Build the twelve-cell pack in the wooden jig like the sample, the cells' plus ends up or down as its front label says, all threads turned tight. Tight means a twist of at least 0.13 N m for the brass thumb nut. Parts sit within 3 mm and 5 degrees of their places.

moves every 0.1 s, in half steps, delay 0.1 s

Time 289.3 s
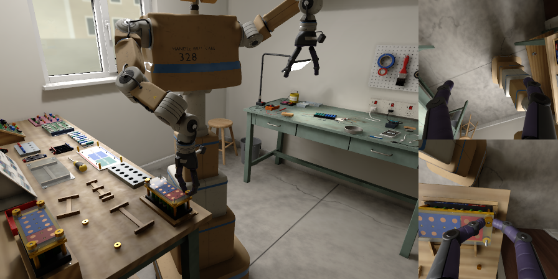C522 R483622439500600500569500428010t500487645i500514646e440539467 L591535507500600500409500459126t500575646i500426647e606460559

R497496501500522500500
hold
hold
R496496502500500500500
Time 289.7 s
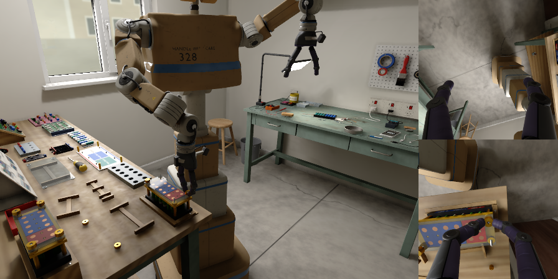C522 R483622439500600500556500417010t500487645i500514646e440540467 L591535508500600500409500459126t500575646i500426647e606460559

R496496502500502500500
R496496502500516500500
R496496502500528500500t500521489i500468482
R496496502500520500500
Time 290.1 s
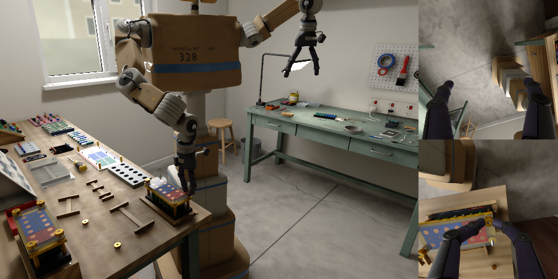C522 R483622439500600500550500413010t500487645i500514646e440540467 L591535507500600500409500459126t500575646i500426647e606460559

R496496502500508500500
hold
hold
R496496502500514500500
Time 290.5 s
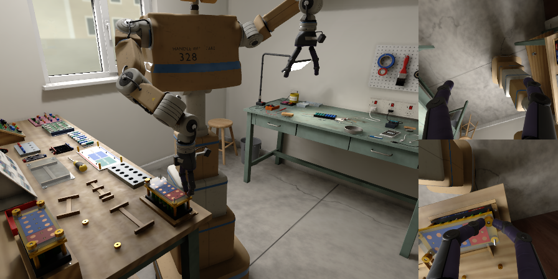C522 R483622439500600500544500410010t500487645i500514646e440540467 L591535507500600500409500459126t500575646i500426647e606460559

R496496502500528500500
R496496502500522500500
hold
hold
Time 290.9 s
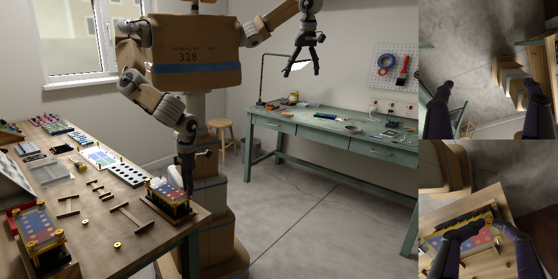C522 R483622439500600500531500405010t500487645i500514646e440541468 L591535508500600500409500459126t500575646i500426647e606460559

R496496502498516499500
R496496502498528499500
R496496502500522500500
hold
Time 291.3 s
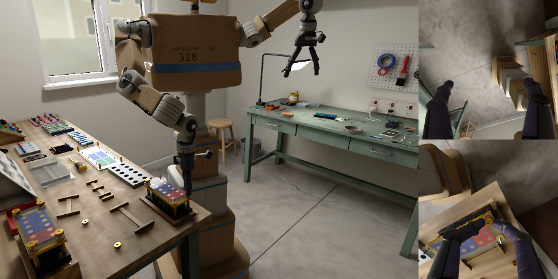C522 R483622439500600500519500402010t500487645i500514646e440542468 L591535508500600500409500459126t500575646i500426647e606460559

hold
R496496502500516500500
R496496502500528500500
R496496502500522500500
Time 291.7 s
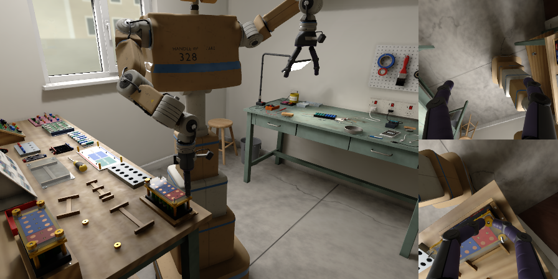C522 R483622439500600500513500401010t500487645i500514646e440542468 L591535508500600500409500459126t500575646i500426647e606460559

hold
hold
R496496502500514500500
R496496502500528500500e502494497
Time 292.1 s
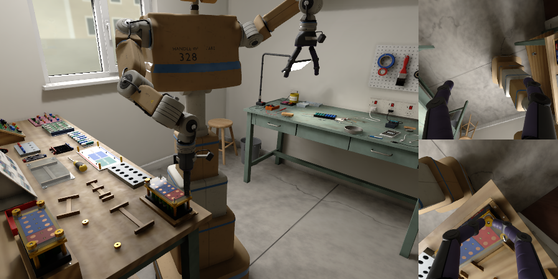C522 R483622439500600500503500400010t500487645i500514646e440542469 L591535508500600500409500459126t500575646i500426647e606460559

R496496502498522499500
hold
hold
R496496502500516500500
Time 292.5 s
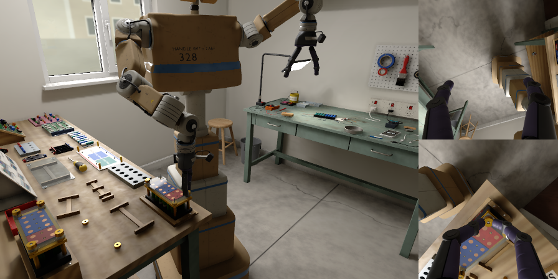C522 R483622439500600499490499400010t500487645i500514646e440542468 L591535508500600500409500459126t500575646i500426647e606460559

R496496502500528500500
R496496502500522500500
hold
hold
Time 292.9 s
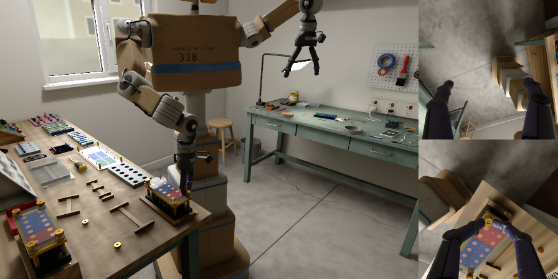C522 R483622439500600499476499403010t500487645i500514646e440542469 L591535508500600500409500459126t500575646i500426647e606460559

R496496502500514500500
R496496502500528500500
R496496502500522500500
hold
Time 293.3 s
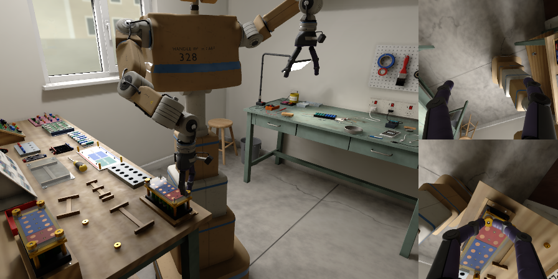C522 R483622439500600500465500407010t500487645i500514646e440543469 L591535508500600500409500459126t500575646i500426647e606460559

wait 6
Rt500518492i500473487
Rt500507497i500489496
Rt500499500i500501500
Rt500497500i500503500
Rt500496500i500505500
Rt500494500i500506500
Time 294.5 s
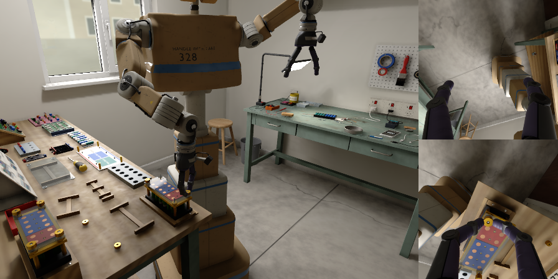C522 R483622439499600500463499407015t500484646i500516646e440543469 L591535507500600500409500459126t500575646i500426647e606460559

Ri500504500
hold
hold
hold
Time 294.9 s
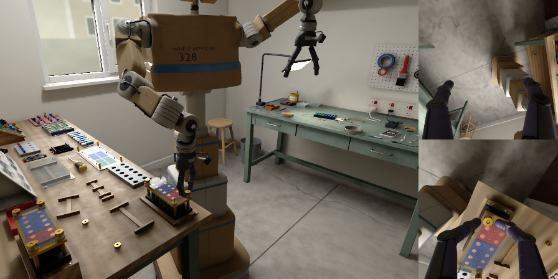C522 R483622439499600500463499407025t500478646i500520646e440543469 L591535507500600500409500459126t500575646i500426647e606460559

R498496503500502500500t500498500i500502500
hold
R498496503501502498500
hold
R497492501500492500500
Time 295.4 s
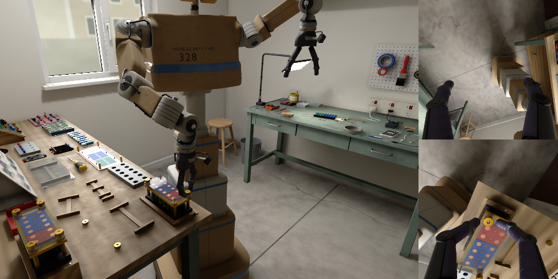C522 R483622439500600500462500407029t500477646i500522646e440543469 L591535507500600500409500459126t500575646i500426647e606460559

R497488501500476500500
R499490502500440500500i500501500
R499494502498408499500
R497496501500394500500
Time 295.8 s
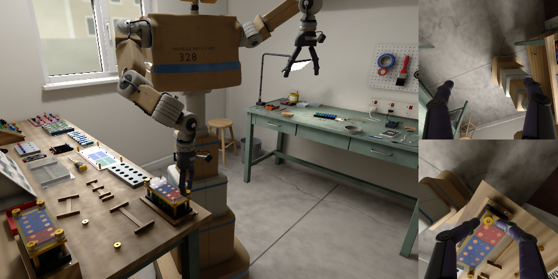C522 R483621439500600500484500401029t500477646i500522646e440542468 L591535507500600500409500459126t500575646i500426647e606460559

R496496502500390500500
R496496502500390500500
R496496502500388500500
R498496503500388500500
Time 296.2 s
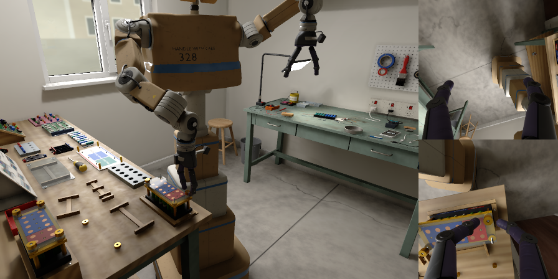C522 R483621439500600500560500420030t500477646i500523646e440539466 L591535507500600500409500459126t500575646i500426647e606460559

R498496503500388500500
R496498502500388500500
R497496501500388500500
R498496503502388501500
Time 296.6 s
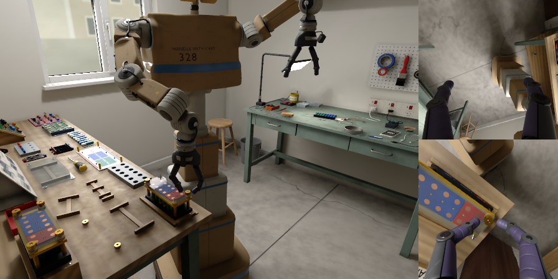C522 R483621439500600500600500490030t500477646i500523646e439536465 L591535507500600500409500459126t500575646i500426647e606460559

R498496503500388500500
R498498503500390500500
R496496502500388500500
R498498503500390500500
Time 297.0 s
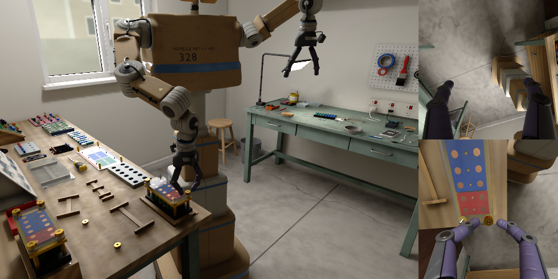C522 R483621439500600500574500568030t500477646i500523646e440533463 L591535507500600500409500459126t500575646i500426647e606460559

R498498503500386500500
R498498503500388500500
R497498501500392500500
R496500502500420500500
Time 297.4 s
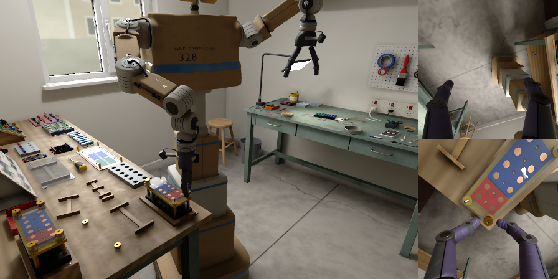C522 R483621439500600500510500599030t500477646i500523646e440530462 L591535507500600500409500459126t500575646i500426647e606460559

R498498503500450500500
R498498503500476500500
hold
R496498502498500499500
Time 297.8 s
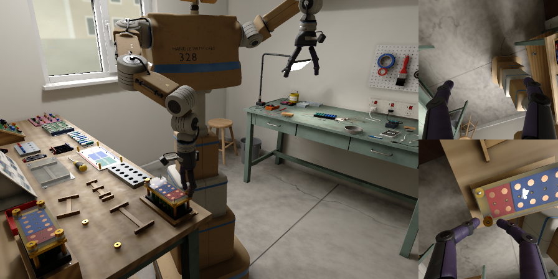C522 R483622439499600500458500591030t500477646i500523646e441528461 L591535507500600500409500459126t500575646i500426647e606460559

hold
hold
hold
hold
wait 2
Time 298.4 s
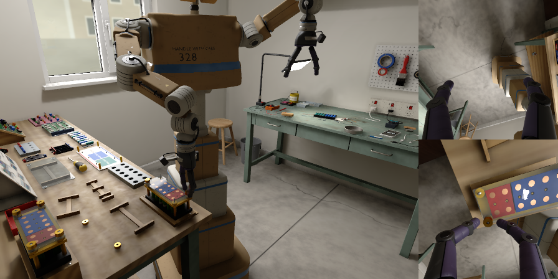C522 R483622439500600499458500591030t500477646i500523646e440528461 L591535507500600500409500459126t500575646i500426647e606460559

hold
R499496502
hold
Rt500510500i500490500
R498500503500498500500t500505499i500493499
R498500503500496500500t500503500i500498500
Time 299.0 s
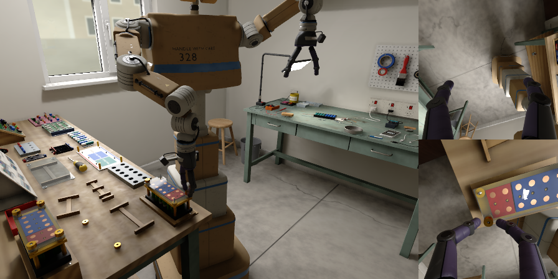C522 R483622439500600499458500591022t500481646i500520646e441528461 L591535507500600500409500459126t500575646i500426647e606460559

R498498503500496500500t500504500i500496500
R499496502500496500500
hold
Rt500503499i500495499
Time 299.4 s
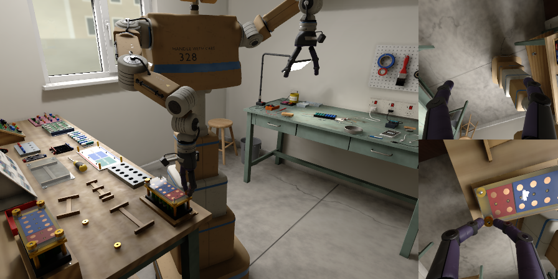C522 R483622439500600500455500589014t500485646i500516647e441528461 L591535507500600500409500459126t500575646i500426647e606460559

Rt500512495i500482492
Rt500520490i500470484
Rt500522488i500468481
R496496502500508500500t500523488i500468482
R496496502500522500500i500467481
R498496503500534500500
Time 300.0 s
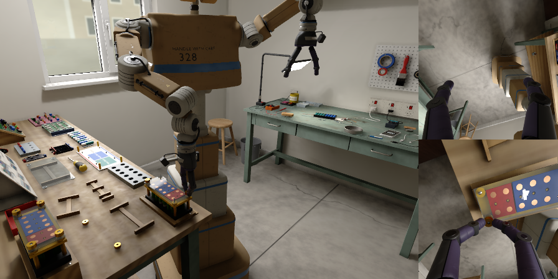C522 R483622439499600500459500591010t500487645i500514646e441529461 L591535507500600500409500459126t500575646i500426647e606460559

R498496503500538500500
R498496503500530500500
R496496502498514499500
hold
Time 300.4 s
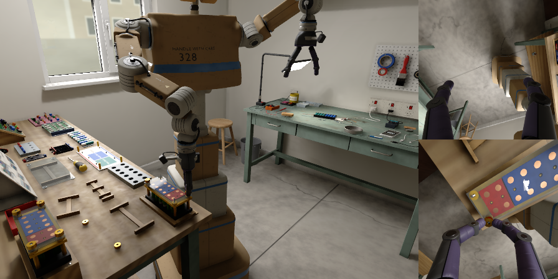C522 R483622439499600500481500598010t500487645i500514646e442530462 L591535507500600500409500459126t500575646i500426647e606460559

hold
R498496503500516500500
R498496503500530500500
R498496503500522500500
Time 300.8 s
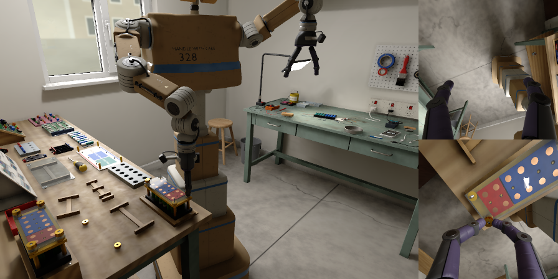C522 R483622439500600499490501599010t500487645i500514646e441530462 L591535507500600500409500459126t500575646i500426647e606460559

hold
hold
R498496503500516500500
R499496502500530500500
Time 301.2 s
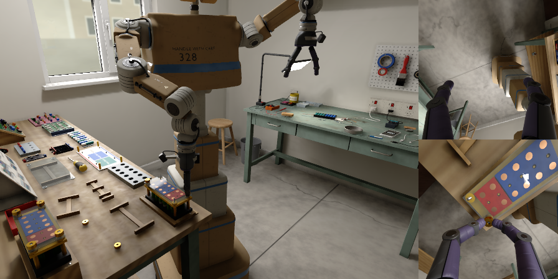C522 R483622439499600500497500600010t500487645i500514646e441530462 L591535507500600500409500459126t500575646i500426647e606460559

R499496502500522500500
hold
hold
R498496503501516498500
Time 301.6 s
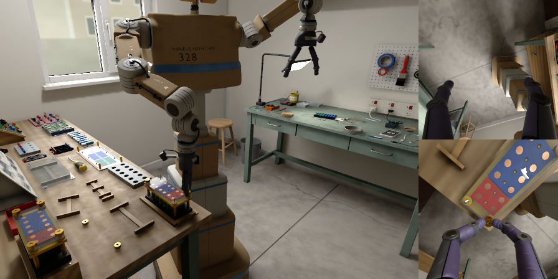C522 R483622439499600500510500600010t500487645i500514646e442531462 L591535507500600500409500459126t500575646i500426647e606460559

R498496503500528500500
R498496503500522500500
hold
hold
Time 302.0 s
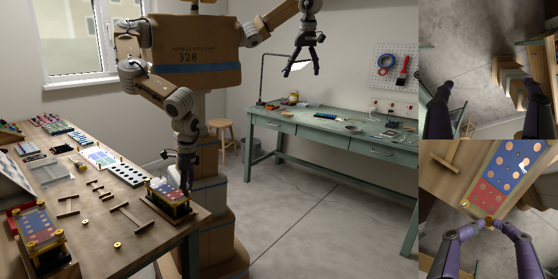C522 R483622439499600500524500597010t500487645i500514646e442531463 L591535507500600500409500459126t500575646i500426647e606460559

R499496502498502499500
R499496502498506499500
R498496503500516500500
R498496503500526500500
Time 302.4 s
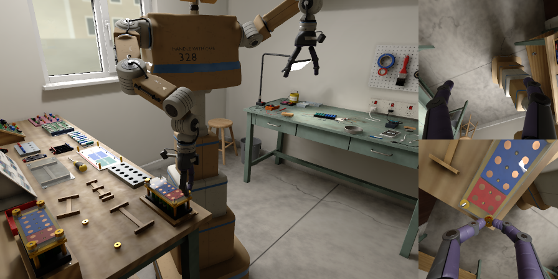C522 R483622439500600500527500596010t500487645i500514646e441532463 L591535508500600500409500459126t500575646i500426647e606460559

R499496502500518500500
hold
R498496503500502500500
hold
hold
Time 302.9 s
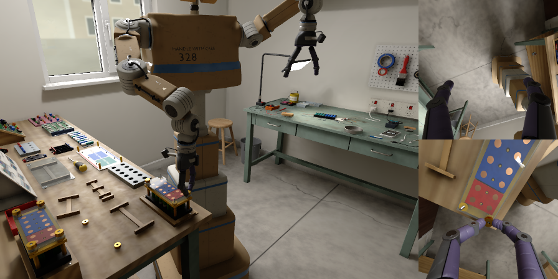C522 R483622439499600500537500593010t500487645i500514646e441532463 L591535507500600500409500459126t500575646i500426647e606460559

R498496503500516500500
R499496502500530500500
R499496502500522500500
hold
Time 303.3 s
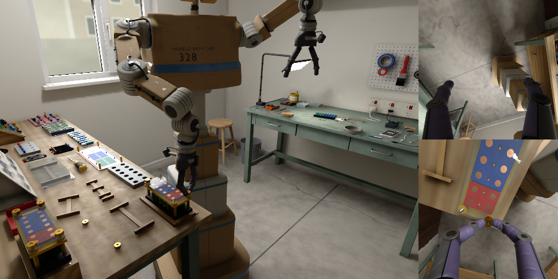C522 R483622439499600500548500588010t500487645i500514646e442532463 L591535507500600500409500459126t500575646i500426647e606460559

R498496503498502499500
hold
hold
R499496502500516500500
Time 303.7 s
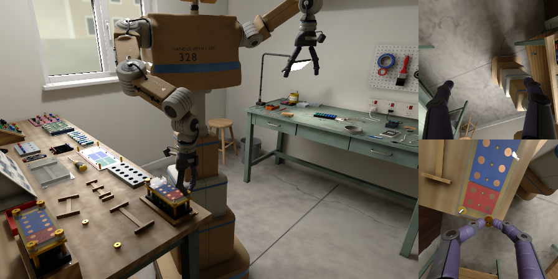C522 R483622439500600500549500587010t500487645i500514646e441533463 L591535507500600500409500459126t500575646i500426647e606460559

R499496502500530500500
R498496503500522500500
hold
hold
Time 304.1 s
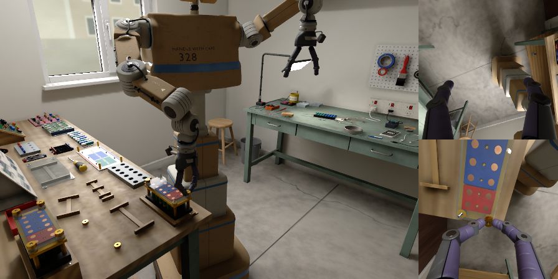C522 R483622439499600500560500580010t500487645i500514646e441533463 L591535507500600500409500459126t500575646i500426647e606460559

R499496502500518500500
R499496502500530500500
R498496503500522500500
hold
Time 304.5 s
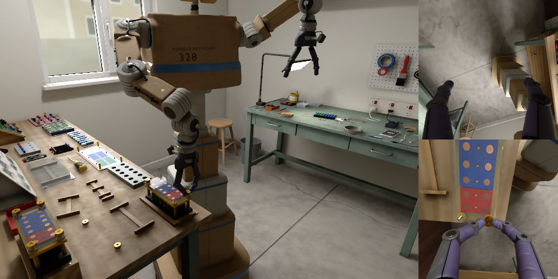C522 R483622439499600500570500571010t500487645i500514646e442533464 L591535508500600500409500459126t500575646i500426647e606460559

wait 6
Rt500519491i500472486
Rt500507497i500489496
Rt500499500i500501500
R499496502t500497500i500503500
Rt500496500i500505500
